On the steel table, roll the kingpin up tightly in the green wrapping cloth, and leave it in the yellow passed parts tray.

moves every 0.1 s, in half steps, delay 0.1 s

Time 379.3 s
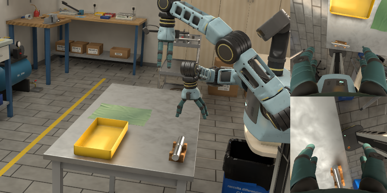C518 R567654651516599503591486461112t519434631i519566631m481566631r481434631e602622706 L525581599500600500505500600112t519566631i519434631m481434631r481566631e579555553

R503498496
R505498497
hold
hold
R502498498
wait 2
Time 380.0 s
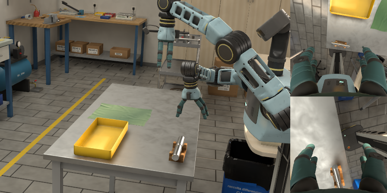C518 R567653651516599503591486461112t519434631i519566631m481566631r481434631e602622707 L525581599500600500505500600112t519566631i519434631m481434631r481566631e579555553

R502500498500498502500t500507500i500493500m500493500r500507500 L511518498500490500500t500493500i500507500m500507500r500493500
R503502496500494502500t500512500i500488500m500488500r500512500e503490505 L518536499500480500500t500488500i500512500m500512500r500488500e505478462
R505504497499492504500t500511500e505486507 L526560501500468500500t500488500i500512500m500512500r500488500e502474445
R505504495499492504500t500511500i500489500m500489500r500511500 L532572502502460500500t500489500i500511500m500511500r500489500e502476443
R505506495499490504500t500511500i500489500m500489500r500511500e509484508 L536584503502456500500t500489500i500511500m500511500r500489500e503482450
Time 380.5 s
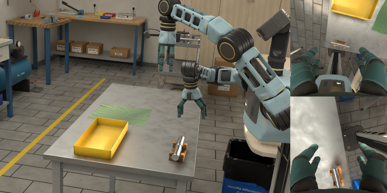C518 R567654651515599503592487463095t519445631i519556632m481556632r481444632e603621707 L527586599500600499496501600095t519555631i519444631m481444631r481556631e580552548

R505508495499490506500t500511500i500489500m500489500r500511500 L538586505502452500500t500489500i500511500m500511500r500489500e500488457
R507508495497488506500t500511500i500489500m500489500r500511500 L538588505500452500500t500489500i500511500m500511500r500489500e500492467
R507508495497486506500t500511500i500489500m500489500r500511500e511484508 L538588505500452500500t500489500i500511500m500511500r500489500
R507510495497486506500t500511500i500489500m500489500r500511500 L538588505500452500500t500489500i500511500m500511500r500489500
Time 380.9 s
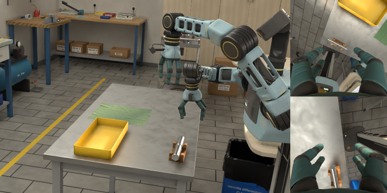C518 R568655650512599503594489468071t519457631i519544632m481544632r481456632e604619708 L532599600500600500471500596070t519542631i519456631m481456631r481544631e580549540

R507510495499486508500t500512500i500489500m500489500r500511500 L538588503500452500500t500495500i500511500m500511500r500489500e502498490
R507510495499486508500t500505500i500489500m500489500r500511500 L536588503502452500500t500495500i500505500m500505500r500495500e494502491
R505510495499484508500t500506499i500495499m500495499r500505499 L536588503502452500500t500499500i500501500m500501500r500499500
R503510494497484506500i500494499m500494499r500506499 L536588505502452500500t500490499i500512498m500512498r500488498
